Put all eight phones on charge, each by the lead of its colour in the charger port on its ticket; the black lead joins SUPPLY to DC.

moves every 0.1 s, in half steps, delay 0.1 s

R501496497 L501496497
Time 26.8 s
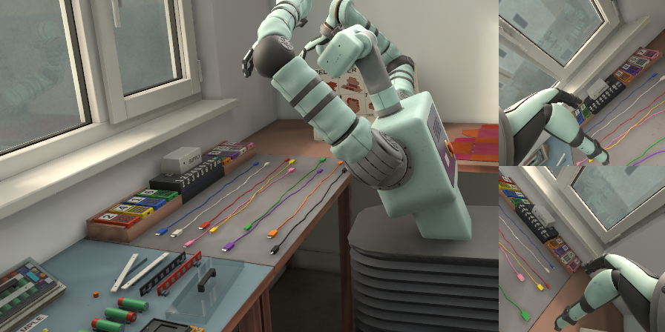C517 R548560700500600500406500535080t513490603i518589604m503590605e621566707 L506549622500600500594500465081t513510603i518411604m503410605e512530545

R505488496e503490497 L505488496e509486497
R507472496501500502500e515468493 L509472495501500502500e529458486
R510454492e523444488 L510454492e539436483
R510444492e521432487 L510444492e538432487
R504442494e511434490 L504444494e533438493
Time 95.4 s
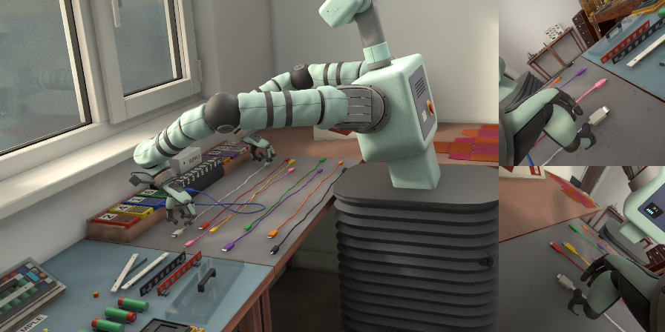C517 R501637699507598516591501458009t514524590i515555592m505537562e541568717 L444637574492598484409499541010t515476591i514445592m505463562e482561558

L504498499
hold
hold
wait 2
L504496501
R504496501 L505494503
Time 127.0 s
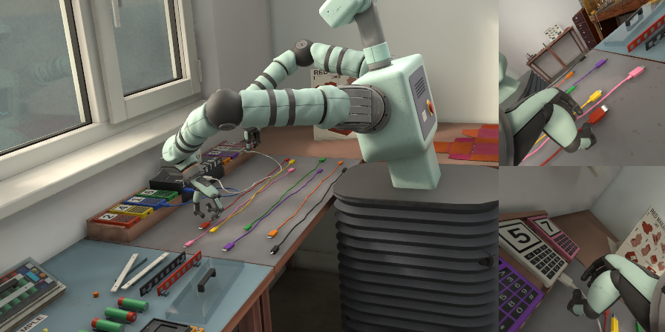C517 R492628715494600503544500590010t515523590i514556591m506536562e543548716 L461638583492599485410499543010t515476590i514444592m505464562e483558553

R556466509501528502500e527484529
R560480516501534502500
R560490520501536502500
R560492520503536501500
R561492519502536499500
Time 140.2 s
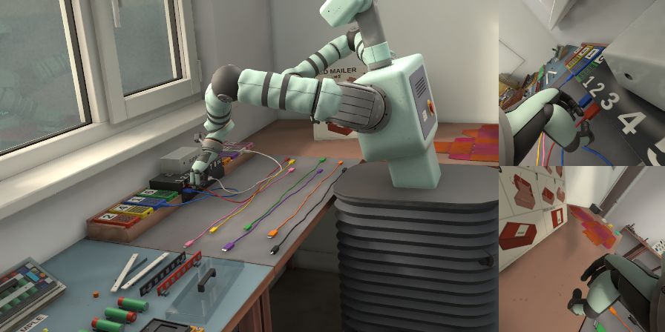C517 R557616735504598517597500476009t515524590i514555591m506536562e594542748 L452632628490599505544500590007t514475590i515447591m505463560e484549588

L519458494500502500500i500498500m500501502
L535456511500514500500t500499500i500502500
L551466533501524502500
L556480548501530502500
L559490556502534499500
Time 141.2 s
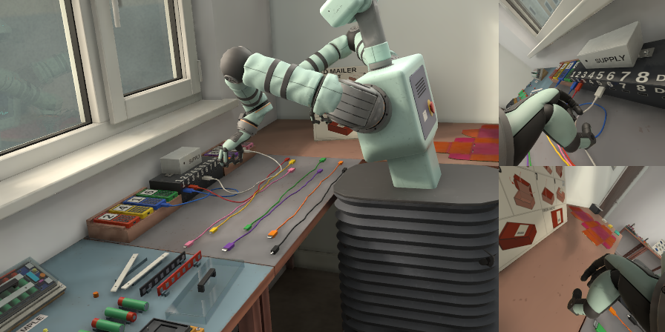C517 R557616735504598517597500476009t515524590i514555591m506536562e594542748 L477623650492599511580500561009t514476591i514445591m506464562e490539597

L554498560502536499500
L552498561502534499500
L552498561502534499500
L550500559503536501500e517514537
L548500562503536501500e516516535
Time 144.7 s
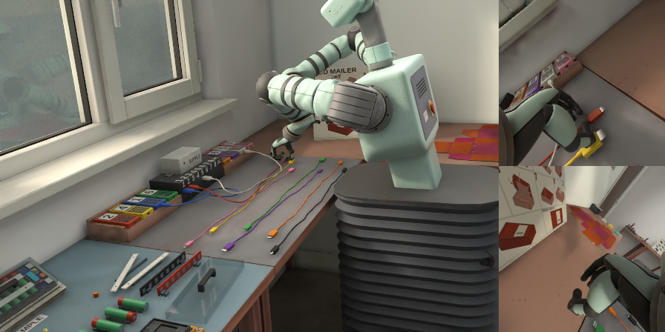C517 R557616734504598517597500476009t515524590i514555591m506536562e594543748 L518641709510598515590498456008t515475589i514445591m506464562e511561632

Le500520500
hold
Lt499503503
hold
Lt499500502i500502500
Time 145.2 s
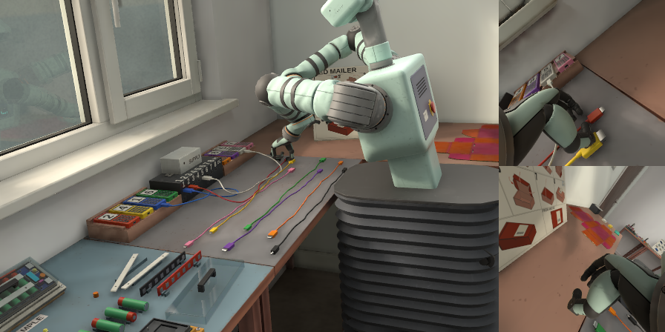C517 R557616734504598517597500476009t515524590i514555591m506536562e594542748 L518641710510598515590497456008t515475589i514445591m506464562e510562631

Lt500497501i501505500
Lt500496501
Lt500497501i501505500
Li500505500
Lt500498501i500505500
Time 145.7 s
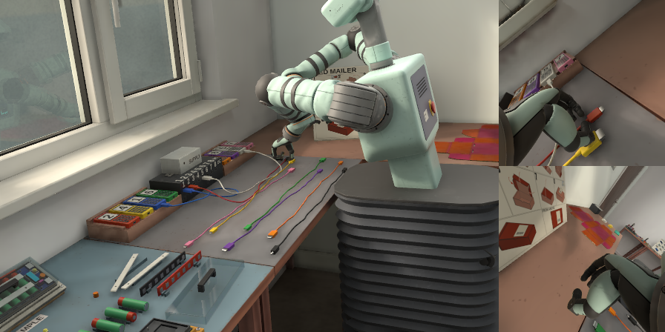C517 R557616734504598517597500476009t515524590i514555591m506536562e594542748 L518641709510598515590497456003t515473590i515450591m506464562e510562631

Lt499503501i500505500
Lt500504501i501505500
Lt500499500i500502499
Lt501488496i502510493m500500499
Lt503478488i504517484m500500497
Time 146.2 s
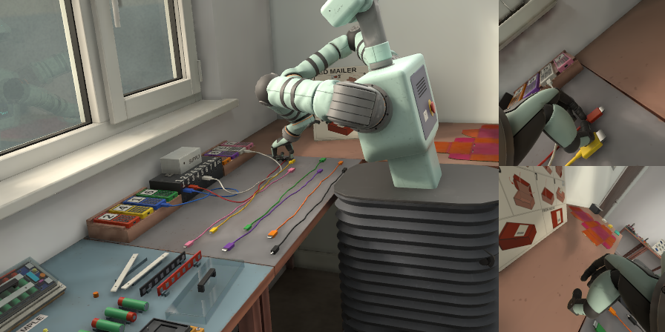C517 R557616734504598517597500476009t515524590i514555591m506536562e594542748 L518641710510598515590497456000t515472589i516456591m506464562e510562631

Lt505472480i506521479
Lt504475483i505519483m500500497
Lt504475482i505520482m500500497
Lt505474481i506521480
Lt505474480i506522479m500500497
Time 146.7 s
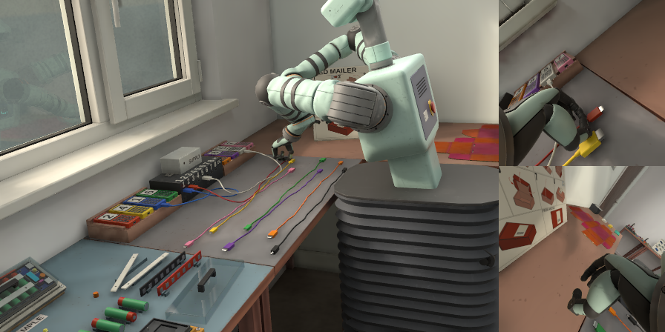C517 R557616734504598517597500476009t515524590i514555591m506536562e594542748 L518641710510598515590498456000t515467588i517459589m506464558e511562631

Lt505474479
Li506523478m500500497
Lt505474478
Lm500499498
hold
Li506523477
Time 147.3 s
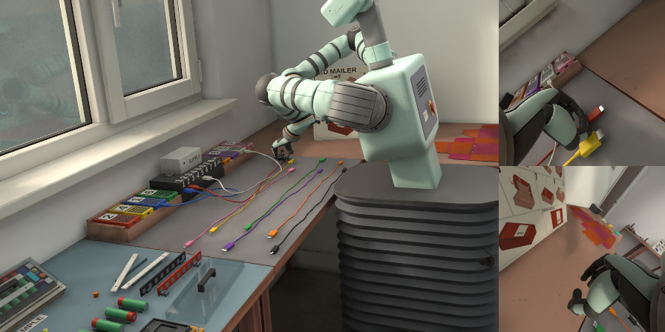C517 R557616734504598517597500476009t515524590i514555591m506536562e594542748 L518641710509598515590498456000t515466589i517459590m506463554e511562631

Lm500499499e492534494
Le479564482
Le480580479
Le489584480
L502504499t505476481i506521480m500500501e495562485
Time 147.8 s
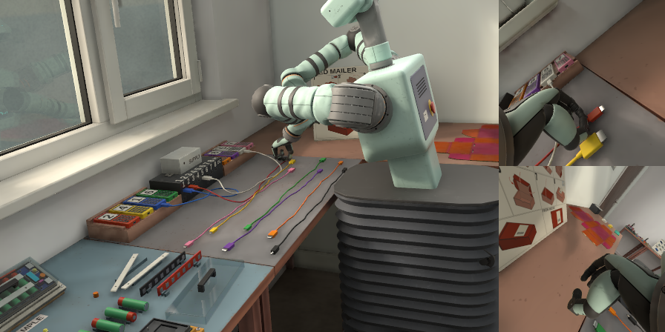C517 R557616734504598517597500476009t515524590i514555591m506536562e594542748 L518641710509598515590498456000t515466589i517459590m506462552e507572628

L502492499t502487492i502510491m500501504e499516496
L504484501500496500500t500505500i499492500m500500505e504484507
L508486504500490500500t499514502i497483501m500501508e515480514
L508490506500486500500e521486518
L508494506500488500500i498489502m500500502e521492518
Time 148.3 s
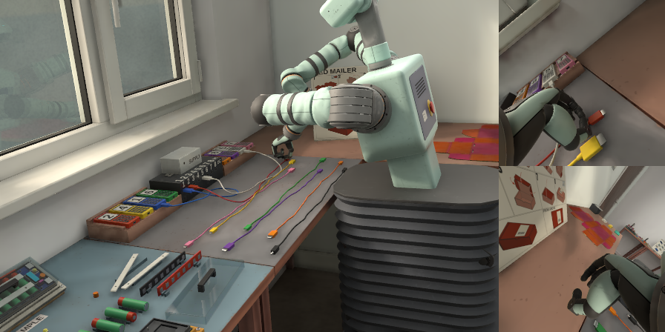C517 R557616735504598517597500476009t515524590i514555591m506536562e594542748 L519639710509598515591498460000t515469589i516453590m506463558e507575628

L506496506500490500500t500504500m500500502e518496515
L504498505499490498500i500499500e517500513
L504498505500488500500
L509498508500486500500
L507504508500488500500
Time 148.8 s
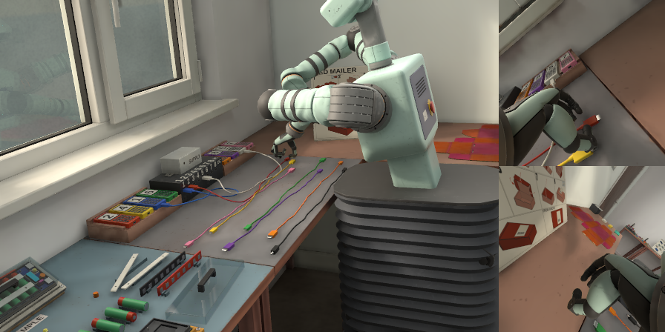C517 R557616735504598517597500476009t515524590i514555591m506536562e594542748 L520639713508598516595497470014t514479591i514442592m506463562e512573632

L503512503500492500500
L498512501e509526501
L490506501503496501500e504526499
L485500501501494502500e504520501
L484498501501494502500e507516502
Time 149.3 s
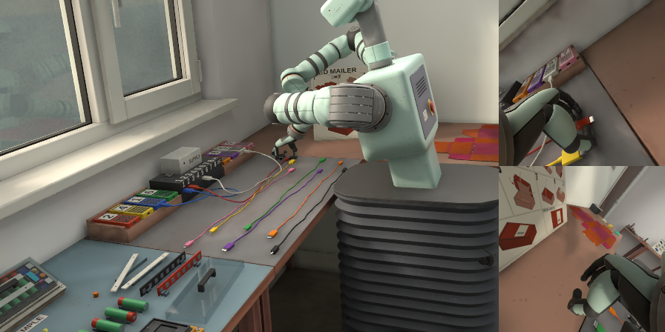C517 R557616735504598517597500476009t515524590i514555591m506536562e594542748 L520642715507598517597497478014t514479591i514442591m506463562e516577634

L484498503500494500500e507514502
L484498503500494500500e507514502
L488498502e506514500
L492498501e506514498
Le504512499
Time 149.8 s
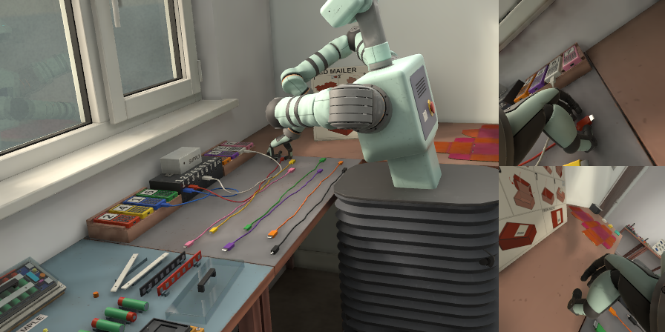C517 R557616735504598517597500476009t515524590i514555591m506536562e594542748 L515642716505598516598497483014t514479591i514442591m506463562e517580634

L499498498501498502500
hold
hold
Li500499501
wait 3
Li499498501
hold
Lt500501500
hold
L499498492502506499500t500497499i500502499
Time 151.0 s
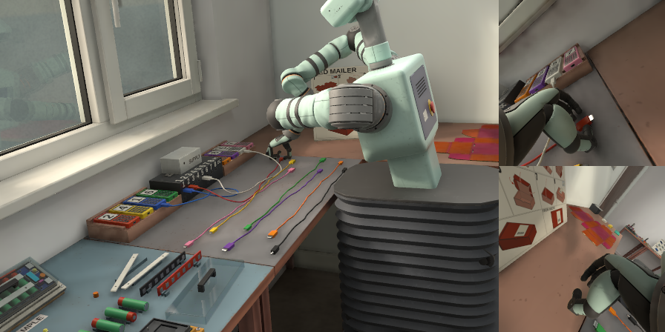C517 R557616735504598517597500476009t515524590i514555591m506536562e594542748 L515642716504599517599498483014t514479591i514442591m506463562e517581634

L499498484501516497500t501486495i502512495m500500498e471492482
L498498475499522498500t502477489i504521488m500500497e463482477
L497496473499524498500t503475486i505522486e462480475
L499494479499520498500t503482491i503516491m500500497e472486480
L501496489499510498500t503485493i502513494m500500497e489494491
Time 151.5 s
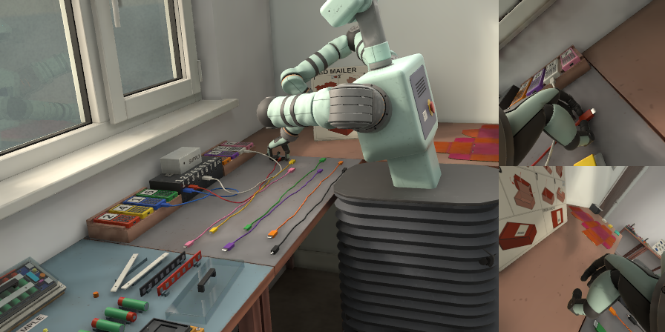C517 R557616735504598517597500476009t515524590i514555591m506536562e594542748 L514642712508598516595497469003t514472588i516449588m506463560e509578629

Lt502489495i501510496
Lt501493496i501507497m500500497
Lt501497498i501504499
Lt500501500i500500501m500500498
Lm500500498
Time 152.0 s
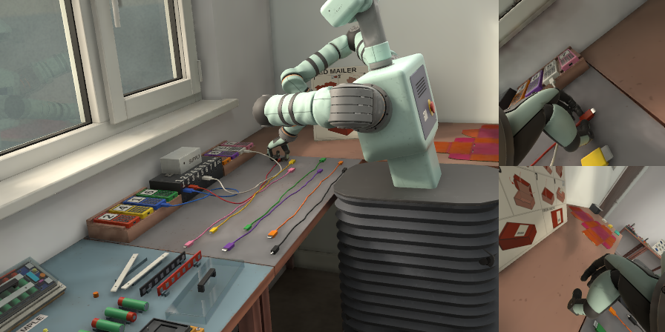C517 R557616735504598517597500476009t515524590i514555591m506536562e594542748 L514642711509598515593497465002t515471589i515449590m506463555e508577628

Lt500501501m499500500
Li500499501m500500503
Li500500501m500500504
Lm500500504
Lm500500503
L498496494
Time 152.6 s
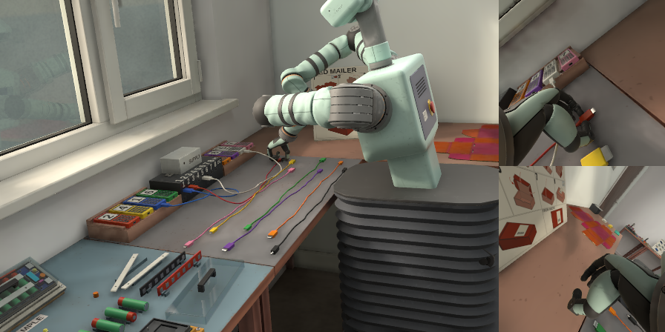C517 R557616735504598517597500476009t515524590i514555591m506536562e594542748 L514642711509598515594497465004t515473590i515449591m505463558e508577628

L494498489501500502500
L491498486m500500501e492490496
L493500485501500502500e495488497
L494502489e497494499
hold
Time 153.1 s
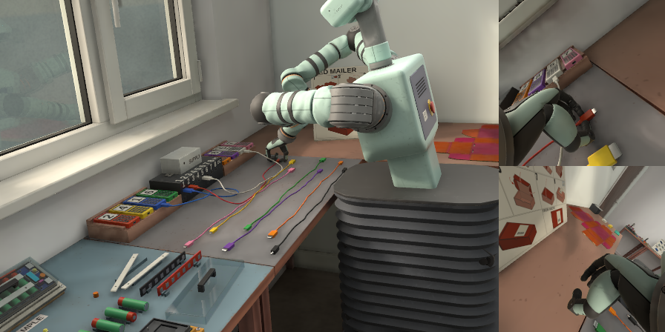C517 R557616735504598517597500476009t515524590i514555591m506536562e594542748 L513642709508598516593498465004t515473590i515449591m505463560e506575627

hold
hold
Lt500493498i501505498
Lt501483491i503514491m500500499
Lt503475483i505522483m500500497
L501500496t504472479i506524480
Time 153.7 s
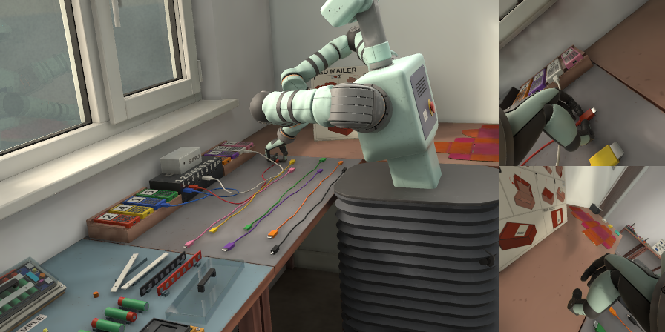C517 R557616735504598517597500476009t515524590i514555591m506536562e594542748 L512642709508598516593498465002t516471590i515450591m505463560e506574627

Lm500500497
Lt504472478i506525479m500500497
Lt503475482
L499500498500500500500m500500498
hold
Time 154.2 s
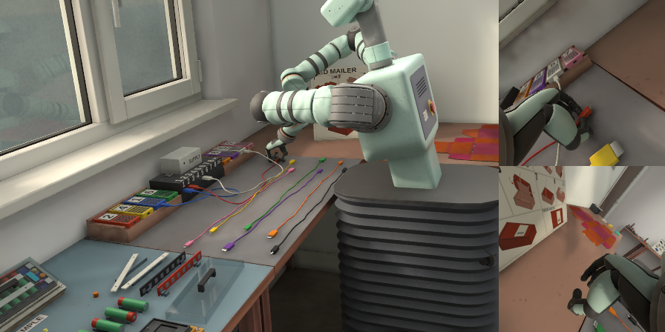C517 R557616735504598517597500476009t515524590i514555591m506536562e594542748 L512642709508598516593498465000t516467587i515450591m505463555e506574627

Lm500499498
hold
hold
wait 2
L503494503
L505488509500498500500e513490513
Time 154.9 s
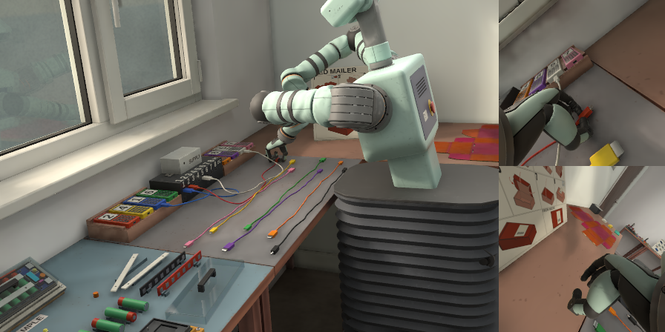C517 R557616735504598517597500476009t515524590i514555591m506536562e594542748 L512642709508598516593498464000t516467588i515450591m506462553e506574627

L510490516500496500500t503477483i506525479m500500499e525484523
L515494520500496500500t503480487i505523483m500499498e530490526
L515498518500496500500t502483490i504520487e529502522
L510500516t501487493i503517490m500499498
L504500507t501489494i503515491m500500499
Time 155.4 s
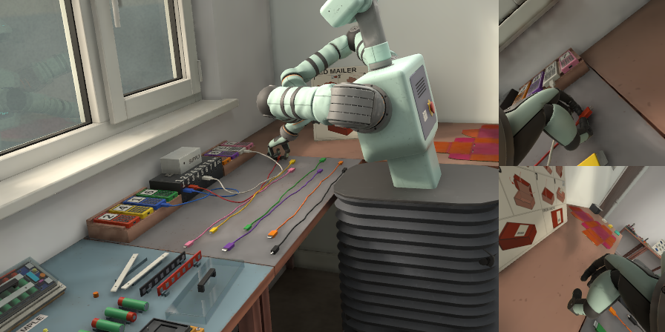C517 R557616735504598517597500476009t515524590i514555591m506536562e594542748 L515641713507599515595498468000t516467588i515450592m506462552e512571632

Lm500501501
hold
L501496497
Lt501490496i502512494
Lt501497499i501504498
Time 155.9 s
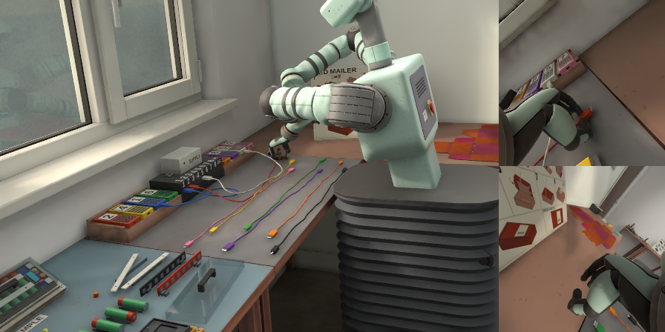C517 R557616735504598517597500476009t515524590i514555591m506536562e594542748 L515642715507599515595498468000t515468589i515450592m506462552e513572633

Lt500501500i500499500m500500499
hold
L501496497502498499500t500501499i500498499
Lt500502499
L503496497t499506500i499495499m500500502
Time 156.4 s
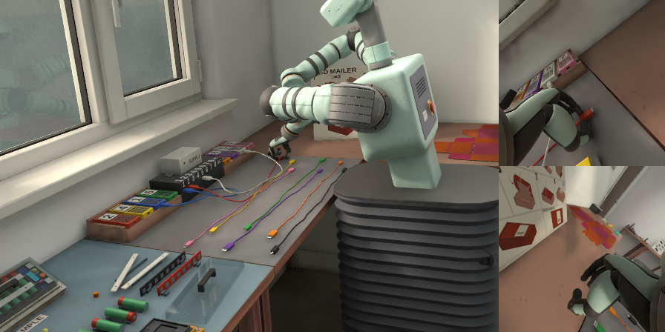C517 R557616735504598517597500476009t515524590i514555591m506536562e594542748 L515642715507598516595498468003t515470589i515448592m506462551e513572633

L503486497t499507501i499495500m500501505
L501478496i500496500m500501507
L495480485t500503501i500499500m500501507
L492484477t500501501m500500506
L494490483m500500504
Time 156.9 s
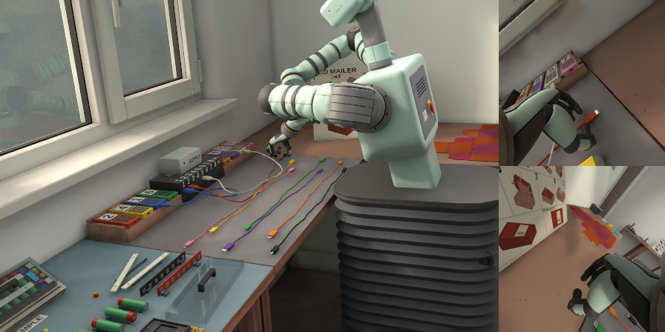C517 R557616735504598517597500476009t515524590i514555591m506536562e594542748 L515639714507598516595498468012t514477590i514442592m506464558e511569632

hold
hold
Lm500500501
hold
hold
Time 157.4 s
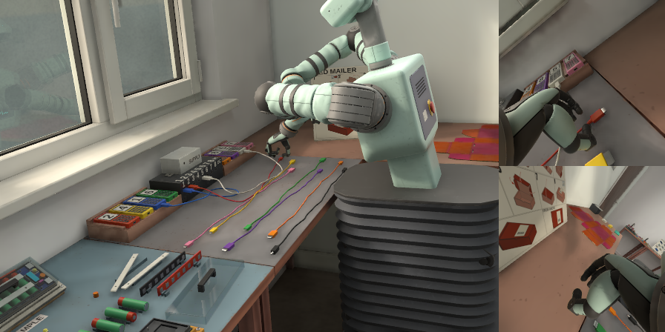C517 R557616735504598517597500476009t515524590i514555591m506536562e594542748 L514638712507598516595498468012t514478590i514443592m506464562e510568631

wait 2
L500508500501504502500
L500518500501508502500
L500518500
L499514498500502500500
L501508497
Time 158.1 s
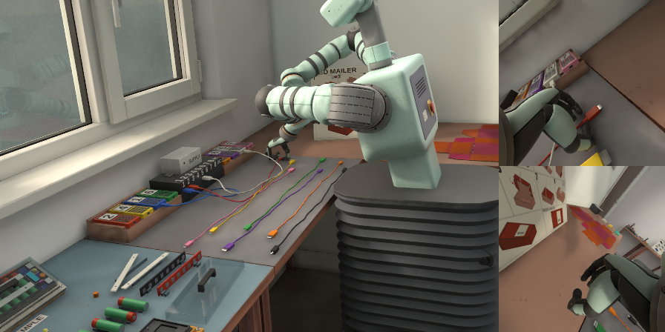C517 R557616735504598517597500476009t515524590i514555591m506536562e594542748 L514642712507598516594499465012t514478590i514443591m506464562e510570631

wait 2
Li500501501
Lt500498501i500502501
Lt500496501i500504501
hold
Li500505500
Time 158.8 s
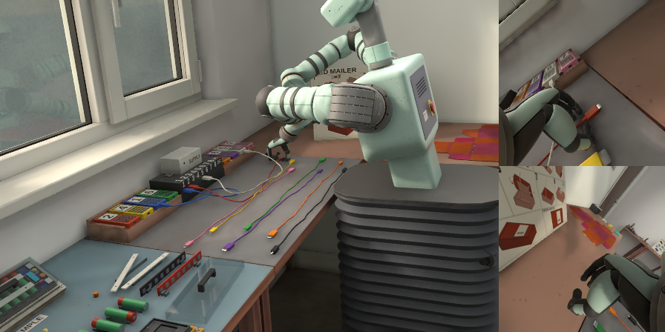C517 R557616734504598517597500476009t515524590i514555591m506536562e594542748 L514642712507598516594499465010t514477590i514444591m506464562e510571631

Lt500497500i500505500
hold
Lt500503500i501505500
Lt500503500
Li501504500
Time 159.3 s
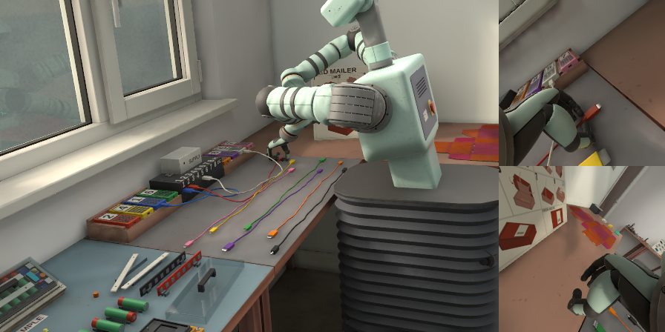C517 R557616735504598517597500476009t515524590i514555591m506536562e594542748 L514642712507598516594499465006t514475590i515450591m506464562e510571631

Li500504501
Li500504501
Li500504501
Li501505500
hold
Lt500495499i501505498
Lt502482493i503514490m500500498
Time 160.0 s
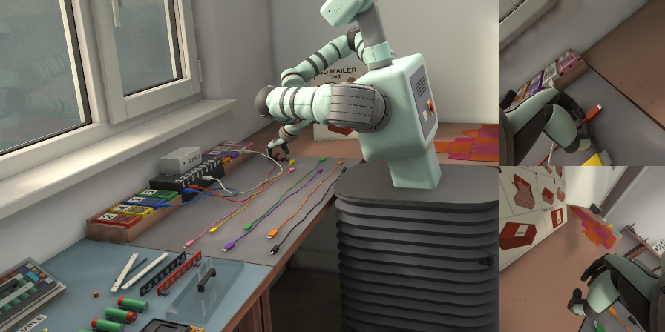C517 R557616735504598517597500476009t515524590i514555591m506536562e594542748 L514642712507598516594499465005t515477590i516455591m506464562e510571631

Lt504473484i505521480m500500497
Lt504472481i505521479
Li506521479m500500497
Lt505473481i506522479m500500497
Lt505473480i506523478
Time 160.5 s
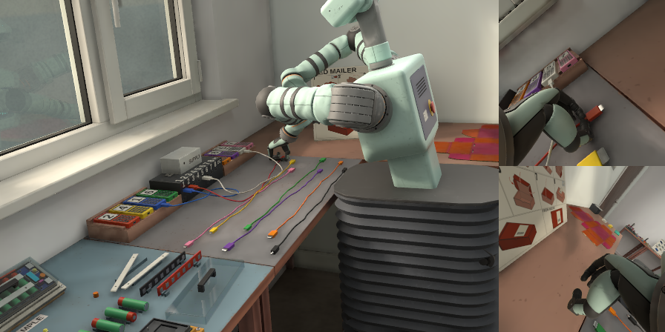C517 R557616735504598517597500476009t515524590i514555591m506536562e594542748 L514642712507598516593499465000t515470589i517459589m506463559e510571631

Lt505472479i507523476m500500497
hold
L501498496t504474482i506522479m500500497
L512482485499496503500t504476484i506520481
L528466471497492503500t503479486i505519484m500499499
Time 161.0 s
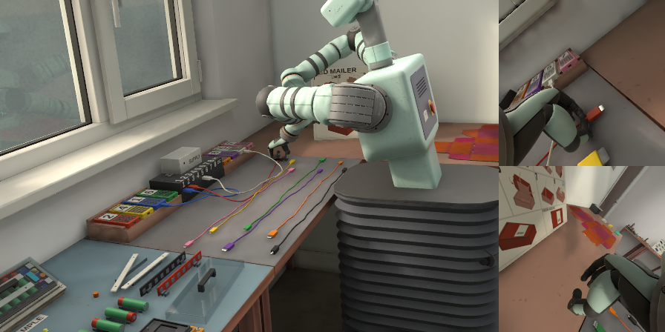C517 R557616735504598517597500476009t515524590i514555591m506536562e594542748 L514642712507598516594499465000t515470590i516459590m506463555e510571631

L549460452499490503500t503480488i504518485
L567462435498486501500t503483489i504516487m500500501
L568468426498484501500t502485492i503514490
L564472421498482501500t502488494i503511492m500500502
L543472414500480500500t501491496i502509494m500500502e503454495
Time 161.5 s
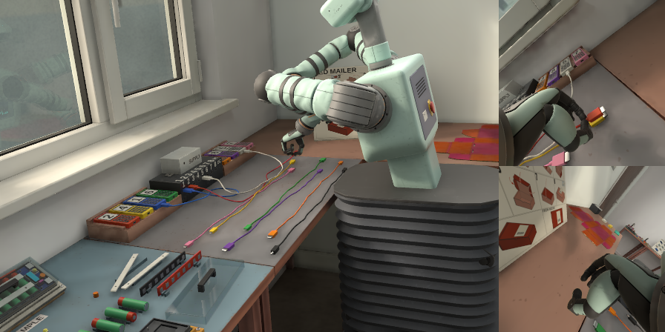C517 R557616735504598517597500476009t515524590i514555591m506536562e594542748 L528634699504599516597500475000t514470591i516459591m506463555e510559631

L517468408499478498500t501494497i501506496m500500503
L486464408497478499500
L460464412498480501500
L447466417498480501500t501492496i500507495m500500502
L440466421497480499500
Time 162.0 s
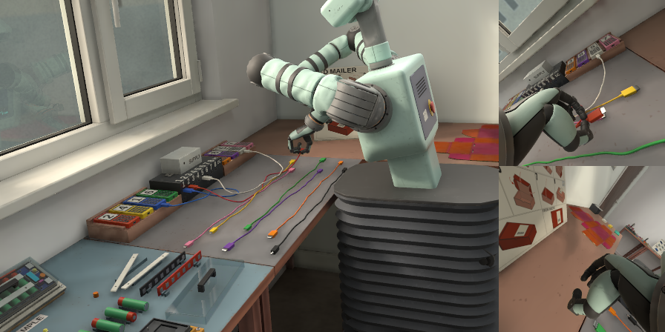C517 R557616735504598517597500476009t515524590i514555591m506536562e594542748 L529625675501599517600500494000t514471591i517459592m506463558e505546623

L435470425497480499500t502491496i501508494
L429474427498480501500e457484424
L422476431498482501500t502490495i501509493m500500499
L418480437498482501500
L417484442498482501500t502489494i502510492
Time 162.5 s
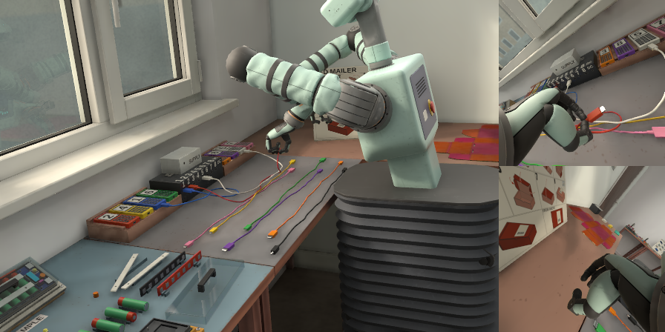C517 R557616735504598517597500476009t515524590i514555591m506536562e594542748 L510618656499599516599500511000t514471591i516459592m506463559e492539602

L416488444498482501500
L413490449500482500500t502488494i502511492
L411492450501482502500t502487493i502512491m500500499
L414492447499482503500m500500498
L417494442498480501500t503486493i503513490
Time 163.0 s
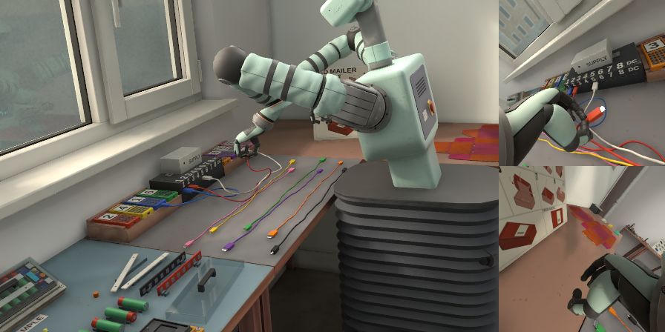C517 R557616735504598517597500476009t515524590i514555591m506536562e594542748 L485616641496599515596499528000t514471591i517459592m506463558e487537580

L421498436500478500500t503485492m500500498
L424500433501478502500i503514489m500500498
L429502427499476503500t503484491
L436504422498474501500t503485492
L441506419498472501500t503488494i503511492
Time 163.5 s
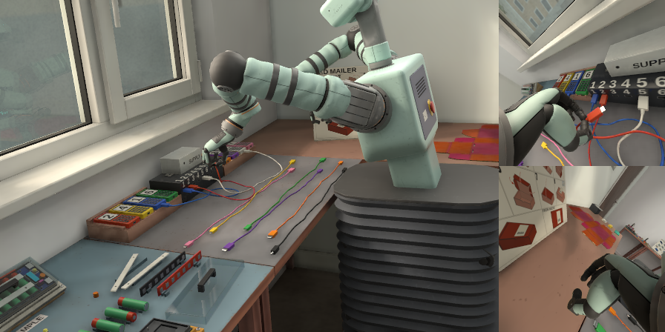C517 R557616734504598517597500476009t515524590i514555591m506536562e594542748 L463616623493599513588500547000t514470591i516459592m506463555e486538562

L446508415498472501500t502491496i502509494m500500501
L452510413498472501500t501494498i501506496
L455512412498470501500m499500503
L457514409497468499500t502493497
L460514408499468498500i501507495
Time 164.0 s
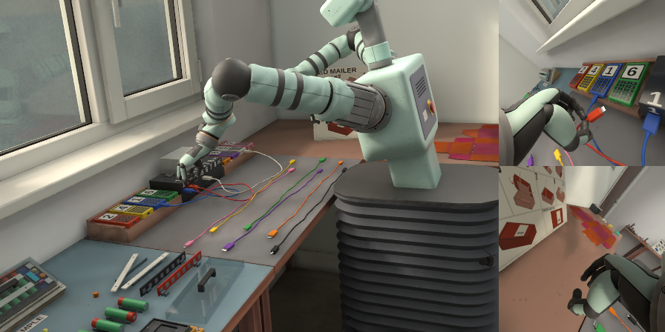C517 R557616734504598517597500476009t515524590i514555591m506536562e594542748 L448619600491599510572500569000t514471591i517459592m506463556e489541548

L462516407500470500500t501492496i500508494
L462514407498470501500t502491496i501508494
L463514409497468499500t502491495i502509493m500500499
L464516411498470501500
L462522426498474501500t502490495i502510493
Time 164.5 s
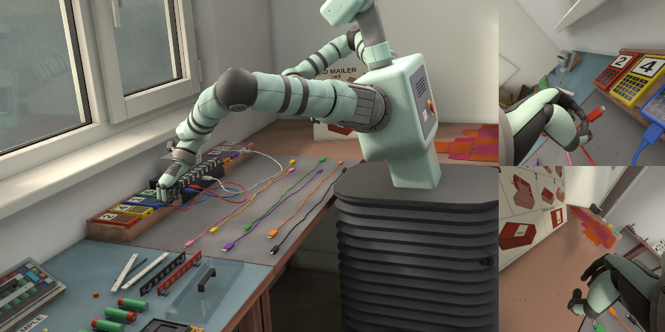C517 R557616734504598517597500476009t515524590i514555591m506536562e594542748 L436624574490599506548499588000t513470591i516459592m505463558e491545539

L462526450498480501500t502489494i502510492
L468526479500490500500t502488494i502511492
L477522501i503511491
L489514506t503487493i503512491
L497504503i503512490
